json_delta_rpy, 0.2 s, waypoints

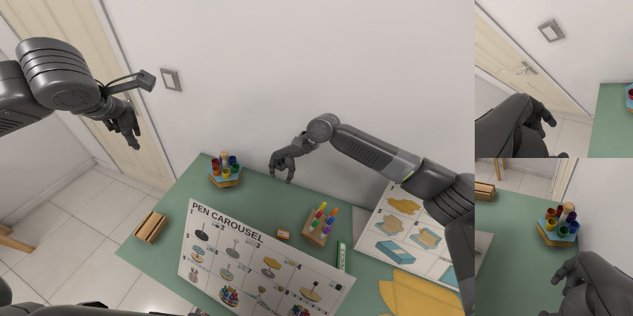R 456 -112 205, -37 -4 -93, 62 73 -28, 26, tips 15 18 125, 16 75 126, 6 44 74, -10 40 66, -21 39 60. L 397 302 400, 0 0 -100, -91 -43 0, 26, tips 15 -19 124, 15 -75 126, 7 -43 74, -10 -40 66, -22 -39 59. Base. Head 5 46. Camera 72 8 689, 69 6 -72, 9 -100 0

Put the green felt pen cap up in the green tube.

{"right": {"position": {"x": -37.0, "y": -43.0, "z": -0.9}, "rotation": {"roll": 3.8, "pitch": -4.5, "yaw": 17.6}, "thumb": {"thumb_x": -0.2, "thumb_y": 0.1, "thumb_z": 0.0}, "index": {"index_x": 0.0, "index_y": 0.5, "index_z": 0.0}, "middle": {"middle_x": 0.0, "middle_y": 0.0, "middle_z": -0.5}, "ring": {"ring_x": 0.0, "ring_y": 0.0, "ring_z": -0.2}, "little": {"little_x": 0.5, "little_y": -0.2, "little_z": 0.0}}, "left": {"position": {"x": -0.1, "y": -0.1, "z": 0.2}, "rotation": {"roll": 0.1, "pitch": -0.1, "yaw": 0.0}, "thumb": {"thumb_x": 0.1, "thumb_y": 0.1, "thumb_z": 0.0}, "index": {"index_x": 0.0, "index_y": -0.2, "index_z": 0.0}, "middle": {"middle_x": 0.0, "middle_y": 0.0, "middle_z": 0.1}, "ring": {"ring_x": -0.1, "ring_y": -0.1, "ring_z": -0.5}, "little": {"little_x": 0.4, "little_y": -0.4, "little_z": -0.3}}, "head": {"pan": 0.0, "tilt": -0.1}}
